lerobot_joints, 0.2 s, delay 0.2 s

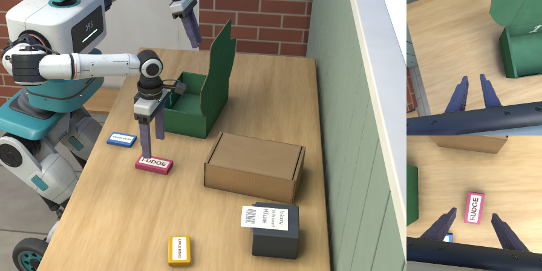R joints 124 48 -123 95 -69 82 -142, 486 -287 862, 1 0 -100, 1 -100 0, 88. L joints 125 66 -102 126 -84 88 -119, 422 267 922, 34 0 -94, 1 -100 0, 30. Torso joints 213. Base. Camera 1068 -1587 1869, -26 78 -57, 95 32 1
{"right_j1.pos": 124.2, "right_j2.pos": 47.9, "right_j3.pos": -123.0, "right_j4.pos": 94.6, "right_j5.pos": -68.5, "right_j6.pos": 81.9, "right_j7.pos": -141.6, "right_grip.pos": 69, "left_j1.pos": 124.7, "left_j2.pos": 65.7, "left_j3.pos": -101.9, "left_j4.pos": 126.3, "left_j5.pos": -84.4, "left_j6.pos": 87.9, "left_j7.pos": -119.4, "left_grip.pos": 23, "t1.pos": 213.1, "forward.pos": 0.0, "left.pos": 0.0, "turn_left.pos": 0.0}

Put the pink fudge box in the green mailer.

{"right_j1.pos": 117.3, "right_j2.pos": 48.8, "right_j3.pos": -122.8, "right_j4.pos": 96.6, "right_j5.pos": -73.8, "right_j6.pos": 76.5, "right_j7.pos": -139.5, "right_grip.pos": 69, "left_j1.pos": 124.9, "left_j2.pos": 65.8, "left_j3.pos": -101.8, "left_j4.pos": 126.3, "left_j5.pos": -84.3, "left_j6.pos": 88.0, "left_j7.pos": -119.4, "left_grip.pos": 23, "t1.pos": 212.3, "forward.pos": 0.2, "left.pos": -0.1, "turn_left.pos": 0.0}
